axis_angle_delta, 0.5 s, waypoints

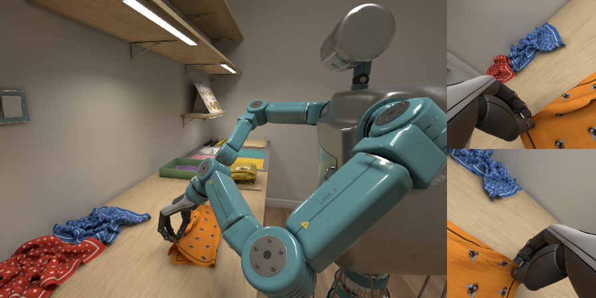R 565 -139 819, 1 0 -100, 99 -15 1, 0, tips 16 43 122, 21 57 124, 4 58 124. L 549 133 839, 2 0 -100, -98 -18 -2, 0, tips 16 -41 123, 21 -56 125, 4 -55 124. Base. Camera 308 655 1220, 20 -96 -22, -98 -20 1

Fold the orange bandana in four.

right position: 0.0 0.0 1.8; rotation: -0.29 0.95 -0.12 0.1; gripper: 0.0; thumb: 0.0 0.6 -0.2; index: 0.0 -0.4 -0.1; middle: 0.0 -0.1 0.0
left position: 0.0 0.0 0.0; gripper: 0.0; thumb: 0.0 -0.7 -0.2; index: -0.1 0.8 -0.3; middle: 0.0 0.2 -0.1
base: 0.0 0.0 0.0
